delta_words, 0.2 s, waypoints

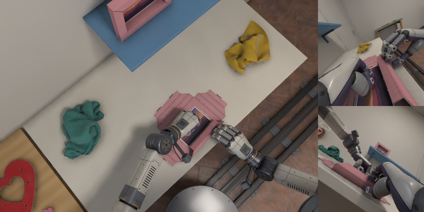R 220 1002 132, -68 51 53, -41 -86 31, 19, tips 15 30 124, 21 64 125, 4 64 125, -13 65 121, -28 66 109. L 149 1022 178, 41 91 10, -58 34 -74, 0, tips 21 -44 80, 17 -49 124, 6 -44 74, -10 -40 66, -23 -39 60. Base. Camera 1816, 0 97 24, 100 0 0

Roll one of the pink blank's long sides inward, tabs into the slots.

R left 4 up 1 away 5 tipaway 2 tipleft 4 close 1t500500500i500500500m500497500r500500500l500500500 L down 13 away 1 tipnear 1t500500500i498488503m500500500r500500500l500500501 B500500500
